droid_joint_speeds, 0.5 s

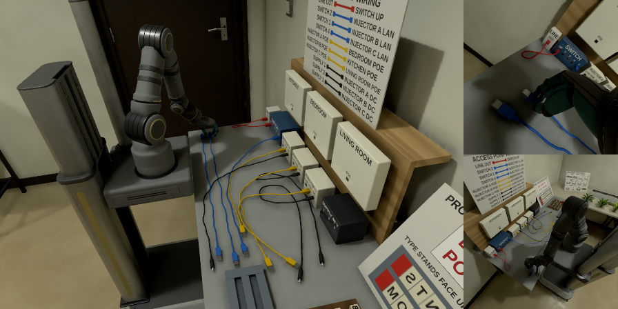R joints -50 23 18 138 -96 38 159, 270 286 783, 1 14 -99, 100 -4 0, 9, tips 13 28 104, 20 50 105, 5 49 105. Torso joints 497. Base. Camera 226 -839 1455, 10 81 -58, 98 -17 -7

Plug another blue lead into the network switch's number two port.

[0.14, -0.11, 0.01, -0.32, 0.85, 0.31, -0.44, 1.00, 0.000, 0.000, 0.000, 0.000, 0.000, 0.000, 0.000, 0.000, 0.000, 0.000, 0.000, 0.000, 0.000]
